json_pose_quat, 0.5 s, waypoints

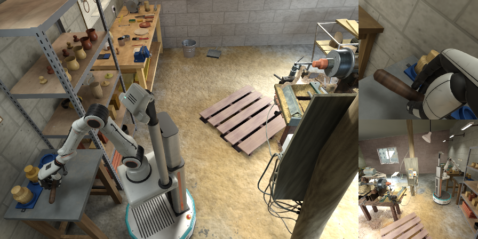R 587 -176 124, 20 6 -98, 97 -16 19, 26, tips 22 38 177, 30 86 177, 6 84 178, -17 80 172, -39 83 155. Base. Camera 104 814 1387, -28 -63 -72, -89 45 -5
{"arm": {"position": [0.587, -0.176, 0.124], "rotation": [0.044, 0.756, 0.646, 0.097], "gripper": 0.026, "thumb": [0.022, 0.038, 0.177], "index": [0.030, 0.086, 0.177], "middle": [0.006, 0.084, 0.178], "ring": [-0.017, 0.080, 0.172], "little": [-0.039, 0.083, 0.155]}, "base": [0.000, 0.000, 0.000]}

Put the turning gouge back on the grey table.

{"arm": {"position": [0.596, -0.201, 0.054], "rotation": [0.014, 0.727, 0.669, 0.154], "gripper": 0.011, "thumb": [0.021, 0.066, 0.169], "index": [0.029, 0.073, 0.173], "middle": [0.006, 0.074, 0.174], "ring": [-0.017, 0.076, 0.171]}}
